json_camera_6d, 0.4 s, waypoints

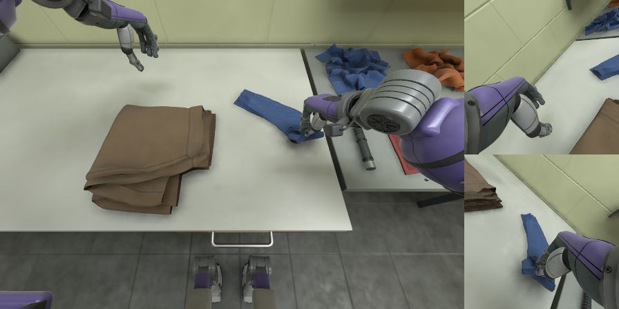R 195 -64 476, 0 48 88, -27 -84 46, 0, tips 15 40 125, 21 52 126, 4 54 125, -13 47 122. L -218 -244 456, 0 47 88, -35 83 -44, 43, tips 15 -18 124, 21 -76 125, 4 -76 125, -13 -76 121. Base. Head 0 62. Camera 1252, 0 -47 -88
{"right": {"position": [0.195, -0.064, 0.476], "rotation": [-0.964, 0.235, -0.126, -0.266, -0.845, 0.464], "gripper": 0.000, "thumb": [0.015, 0.040, 0.125], "index": [0.021, 0.052, 0.126], "middle": [0.004, 0.054, 0.125], "ring": [-0.013, 0.047, 0.122]}, "left": {"position": [-0.218, -0.244, 0.456], "rotation": [0.938, 0.308, -0.158, -0.346, 0.830, -0.438], "gripper": 0.043, "thumb": [0.015, -0.018, 0.124], "index": [0.021, -0.076, 0.125], "middle": [0.004, -0.076, 0.125], "ring": [-0.013, -0.076, 0.121]}, "base": [0.000, 0.000, 0.000], "head": [0.002, 1.083]}

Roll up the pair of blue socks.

{"right": {"position": [0.186, -0.097, 0.475], "rotation": [-0.924, 0.339, -0.178, -0.374, -0.697, 0.612], "gripper": 0.000, "thumb": [0.021, 0.082, 0.101], "index": [0.018, 0.026, 0.112], "middle": [0.005, 0.043, 0.119], "ring": [-0.013, 0.047, 0.122]}, "left": {"position": [-0.218, -0.244, 0.456], "rotation": [0.938, 0.308, -0.158, -0.346, 0.830, -0.438], "gripper": 0.043, "thumb": [0.015, -0.018, 0.124], "index": [0.021, -0.076, 0.125], "middle": [0.004, -0.076, 0.125], "ring": [-0.013, -0.076, 0.121]}, "base": [0.000, 0.000, 0.000], "head": [0.002, 1.082]}
